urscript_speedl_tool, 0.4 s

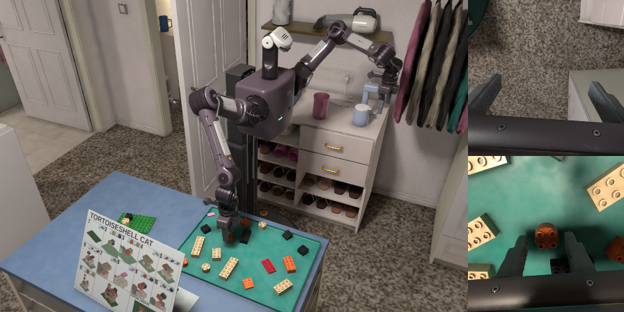R -54 1156 1122, 0 100 0, 35 0 94, 46. L 691 898 1687, 0 100 0, 57 0 82, 110. Base. Camera 2036, -2 57 82, 100 3 0

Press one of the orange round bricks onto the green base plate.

speedl(in_tool([-0.002, -0.001, 0.035, 0.00, 0.00, 0.00]), a=5) # right
rq_move(149) # right
speedl(in_tool([0.000, 0.000, 0.000, 0.00, 0.00, 0.00]), a=5) # left
rq_move(0) # left
set_base([0.000, 0.000, 0.000])
